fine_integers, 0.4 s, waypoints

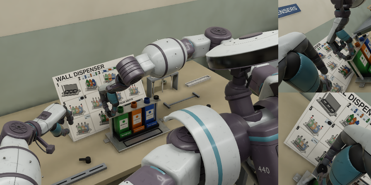R 606 251 956, -1 1 -100, 96 27 -1, 7, tips 21 39 152, 24 79 155, 9 54 84. L 504 451 1014, 42 -41 -81, -58 57 -58, 4, tips 21 -41 153, 24 -76 155, 8 -54 93. Base. Camera -383 575 1671, 77 -36 -52, -43 -90 -2
60600,25096,95635,-18900,-24886,-29,720,2128,3867,15227,2387,7876,15475,903,5377,8357,50450,45148,101356,-10703,25667,-8236,423,2114,-4059,15296,2351,-7617,15537,803,-5429,9261,0,0,0

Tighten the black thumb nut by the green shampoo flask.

60416,24995,95739,-21474,-22937,-30,0,2207,4690,15001,2487,6774,15174,904,5367,8025,50436,45138,101376,-10699,25661,-8242,436,2127,-4111,15299,2341,-7602,15531,797,-5431,9274,-5,-1,0
